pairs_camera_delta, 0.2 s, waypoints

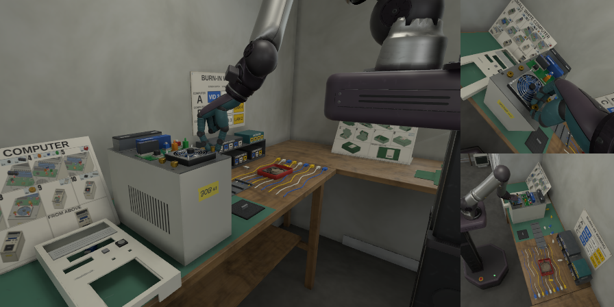R -44 -19 636, 0 97 25, -92 -10 37, 8, tips 14 35 124, 23 57 125, 6 57 125, -11 43 56, -22 42 51. Base. Camera 422, 0 -97 -26

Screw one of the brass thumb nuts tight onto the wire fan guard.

position x=+0 y=+0 z=-1 rotation rx=+1.2 ry=+34.4 rz=+8.9 grip=-8 thumb thumb_x=+2 thumb_y=+14 thumb_z=-5 index index_x=-1 index_y=-5 index_z=-2 middle middle_x=+0 middle_y=-5 middle_z=-2 ring ring_x=+0 ring_y=+0 ring_z=+0 little little_x=+1 little_y=-1 little_z=+1 | base forward=+0 left=+0 turn_left=+0.0
